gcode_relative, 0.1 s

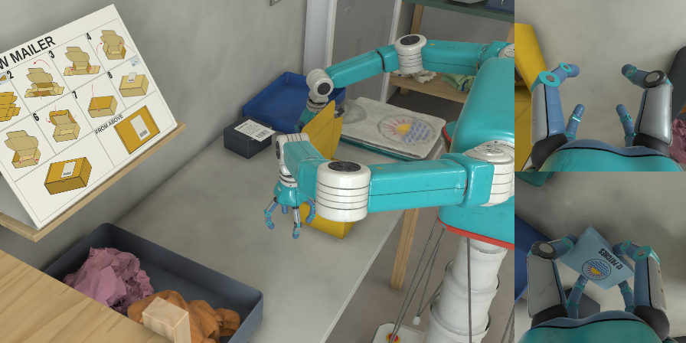R 583 -197 842, 7 2 -100, 9 100 2, 84, tips 0 -49 123, 32 0 123, 0 48 123, -33 0 123. L 443 292 933, -2 1 -100, -64 77 2, 80, tips 0 47 123, 46 0 123, 0 -46 123, -46 0 123. Base. Camera 49 1289 1868, 35 -73 -59, -90 -44 1

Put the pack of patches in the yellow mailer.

T1 G91 G1 X-8.8 Y-7.9 Z20.2 A0.0 B0.0 C-0.2 S68.9
T2 G91 G1 X0.0 Y0.0 Z0.0 A0.0 B0.0 C0.0 S80.3
